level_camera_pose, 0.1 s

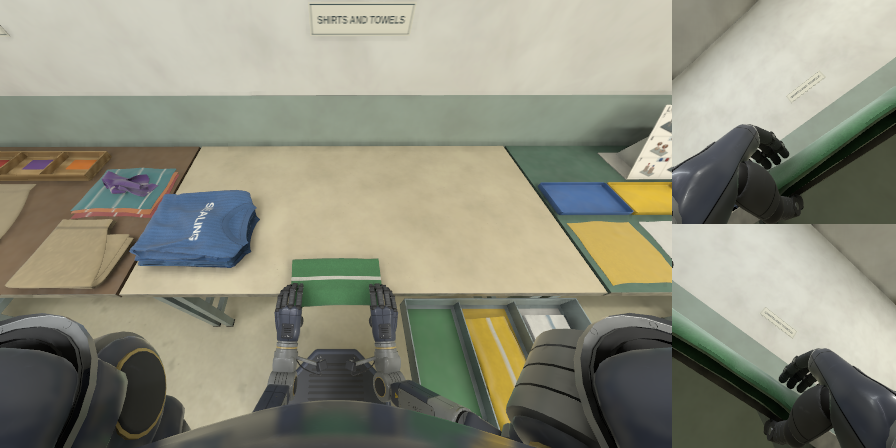R 118 719 233, -4 43 90, -2 -90 43, 50, tips 15 13 125, 21 79 126, 4 78 125, -13 80 121, -28 78 109. L -117 718 233, 4 43 90, -2 90 -43, 50, tips 15 -14 125, 21 -80 126, 4 -78 126, -12 -78 121, -27 -78 109. Base. Head 0 54. Camera 1520, 0 81 58, 100 0 0
R529680308496543590498410543050t500500500i500500500m500500500r500500500l500500500 L471680308504543590498590457050t500500500i500500500m500500500r500500500l500500500 B500500500 E500500

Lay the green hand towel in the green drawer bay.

R530680307496543590498410543047t500503500i500497500m500498500r500497500 L471679307504543590498590457047i500502500m500502500r500502500l500501500 E501500
